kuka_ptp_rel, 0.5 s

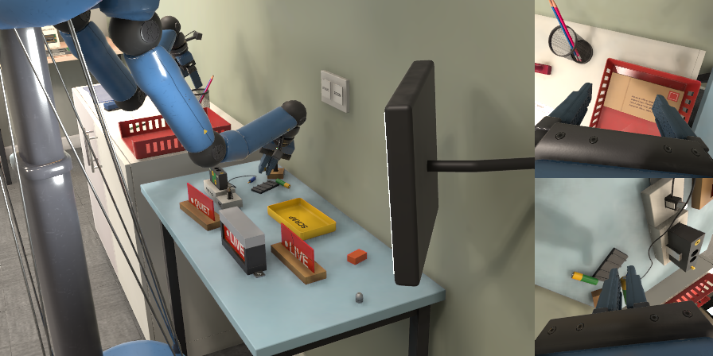R joints -9 21 78 31 -102 -46, 523 -28 85, -16 49 -86, -84 39 37, 13. L joints 31 31 97 3 -103 142, 586 509 260, 39 17 -90, -9 -97 -22, 94. Torso joints 725. Base. Camera -508 -1575 824, 51 77 -38, 82 -57 -5

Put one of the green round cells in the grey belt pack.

R: PTP_REL {A1 1.26, A2 -1.67, A3 1.83, A4 8.37, A5 -1.13, A6 18.80}
R: GRIP(0.0)
